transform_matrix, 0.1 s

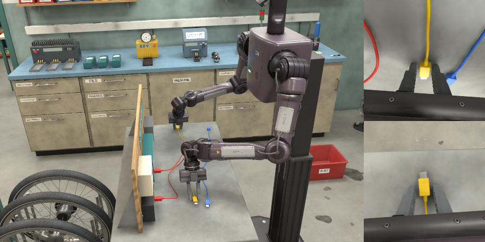R 428 -401 18, 0 -43 -91, -100 2 0, 29. L 451 230 17, 2 42 -91, -100 3 0, 25. Base. Camera 654 1341 974, -13 -88 -46, -99 16 -3
right matrix: -0.016 -1.000 -0.005 0.428 -0.905 0.017 -0.425 -0.401 0.425 -0.003 -0.905 0.018; gripper: 0.029
left matrix: -0.026 -1.000 0.017 0.451 -0.906 0.031 0.421 0.230 -0.422 -0.004 -0.907 0.017; gripper: 0.025
base: 0.000 0.000 0.000

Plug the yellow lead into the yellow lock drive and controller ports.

right matrix: -0.017 -1.000 -0.004 0.428 -0.905 0.017 -0.425 -0.401 0.425 -0.004 -0.905 0.018; gripper: 0.000
left matrix: -0.027 -1.000 0.014 0.451 -0.906 0.031 0.422 0.230 -0.422 -0.001 -0.907 0.017; gripper: 0.000
